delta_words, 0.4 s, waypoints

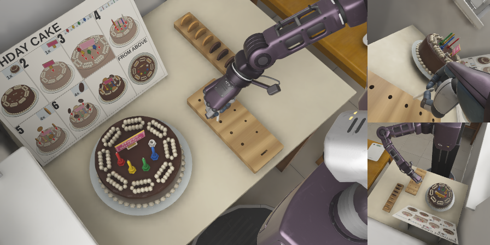R 78 902 415, -5 100 -3, -83 -5 -55, 0, tips 15 30 90, 16 46 92, 5 36 57, -8 34 51, -18 34 46. Base. Camera 991, -1 92 40, 100 1 0

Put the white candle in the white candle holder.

R left 124 up 99 near 64 cw 16 open 1t501504498i500496498m500500500r500500500l500500500 B500500500
